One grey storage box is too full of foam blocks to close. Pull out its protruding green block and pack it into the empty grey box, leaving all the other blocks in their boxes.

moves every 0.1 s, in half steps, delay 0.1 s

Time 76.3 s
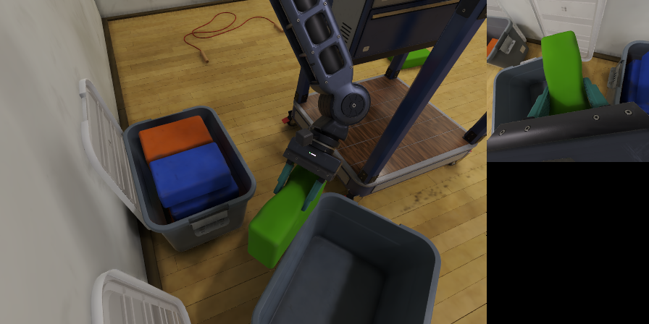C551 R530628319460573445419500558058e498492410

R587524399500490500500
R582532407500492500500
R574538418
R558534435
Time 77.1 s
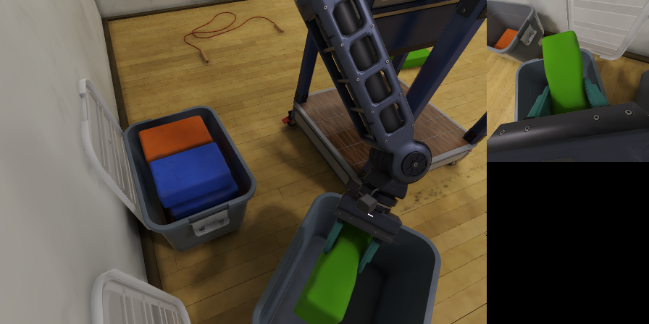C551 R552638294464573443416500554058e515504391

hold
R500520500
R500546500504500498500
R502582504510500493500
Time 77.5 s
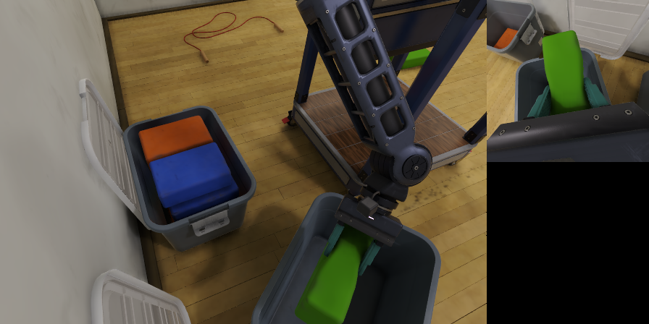C551 R552641294464574443415500553058e516506391

R500606504515500490500
R504626507522500486500
R504632507526498484500
R505634504526500484500e562564467
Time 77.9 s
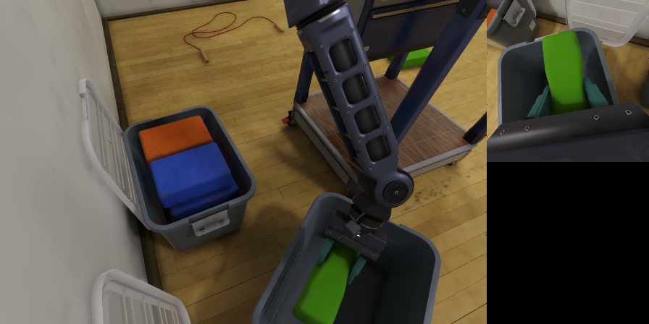C551 R552662294470582452415500553058e523518388

R503634505524500485500
R505634504518500488500
R502630504513500491500
R502622504e577588487
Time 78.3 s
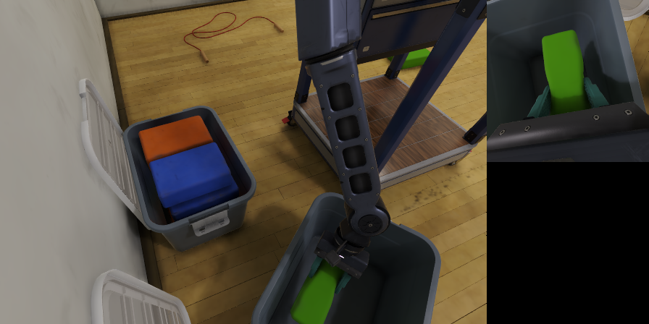C551 R553686295477590463415500553058e535532383

R502608504504500498500e583574481
R503584505e569558486
R505562509e550548496
R510544519e525534505
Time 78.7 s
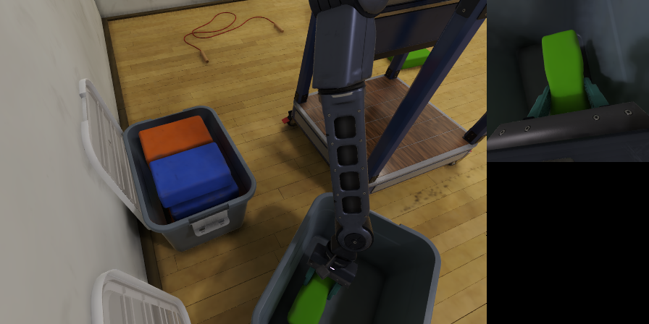C551 R553703296478591464415500553058e547543381

R518532529e517518502
R521528536e514508497
R523526535e512508498
R521528534e509514504
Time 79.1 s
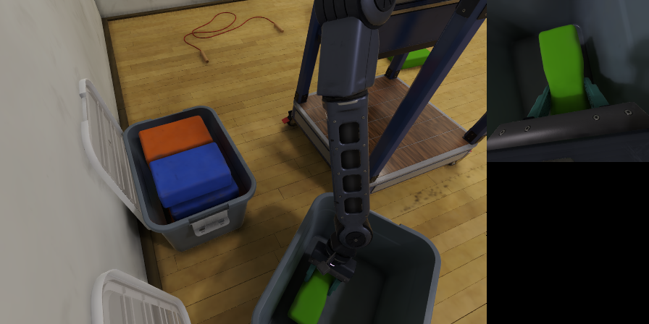C551 R557708301477590464415500553058e550546381

R519526531502500499540
R514520522502500499540
R508512511502500499540
R503506505502500499540
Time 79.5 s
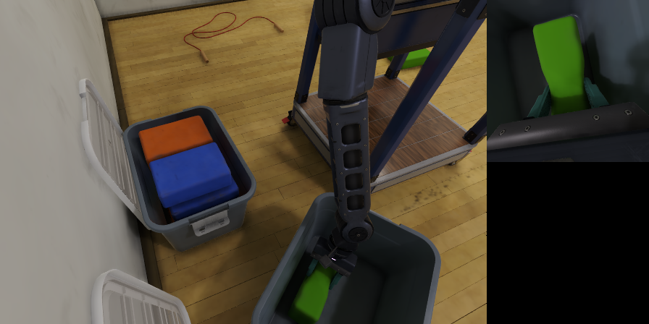C551 R559711305477590463415500553072e550549383

R501504502502500499531
hold
R500498500
hold
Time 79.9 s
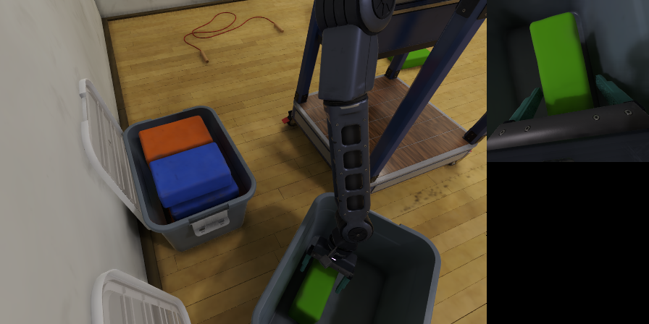C551 R559712305477591464415500553103e551549383

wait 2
R500482500
R500462500
R499432498
R500412500
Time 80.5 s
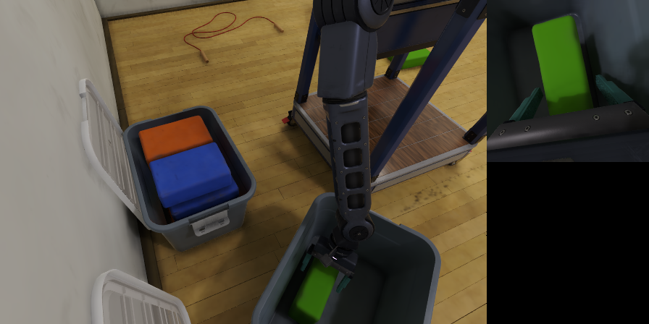C551 R559708305477591464415500553103e546544382

R499394498
R500386500496500502508e442400488
R498380496489500508500
R498378496480500513500
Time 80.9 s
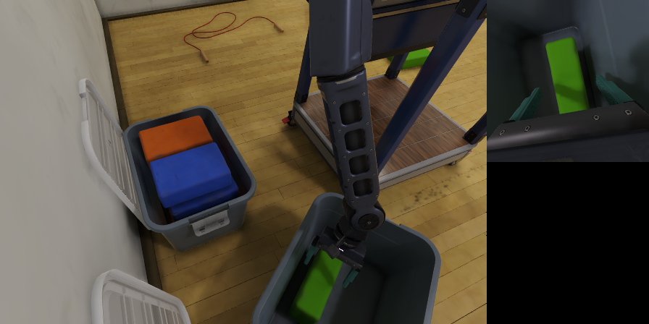C551 R559689305477590463415500553103e536527381

R494380494473500517500
R495384491469500519500
R495390491469500519500
R499400494473500517500e469460514
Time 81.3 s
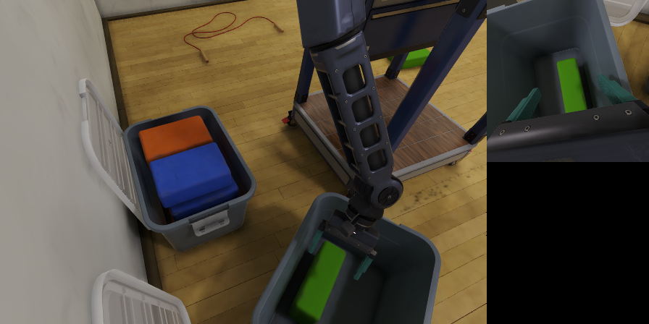C551 R559668304468580449415500553110e526518385

R497420495480500513500
R500442496488500507500
R499468498493500504500
hold
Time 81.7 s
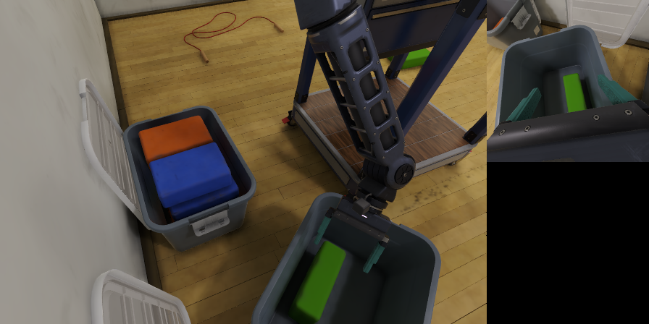C551 R558655304463571441415500553110e522512386

hold
hold
hold
hold
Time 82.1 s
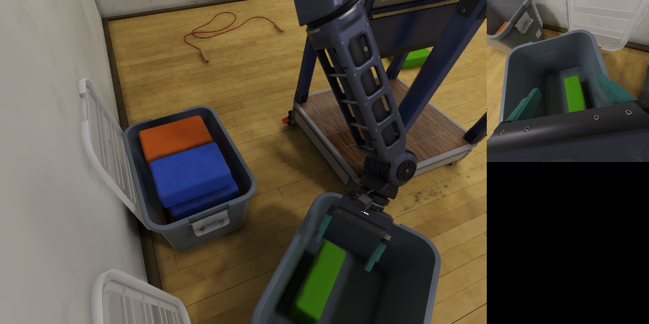C551 R558654304462571440415500553110e522512386

hold
hold
hold
hold
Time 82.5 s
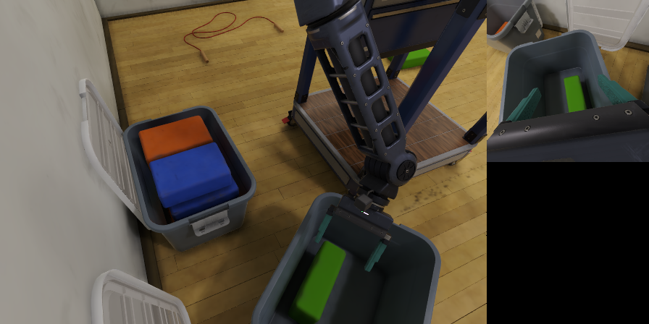C551 R558654304462571440415500553110e522512386

hold
hold
hold
hold
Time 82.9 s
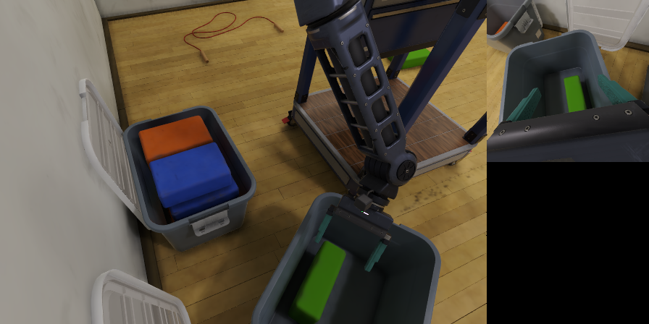C551 R558654304462571440415500553110e522512386

done
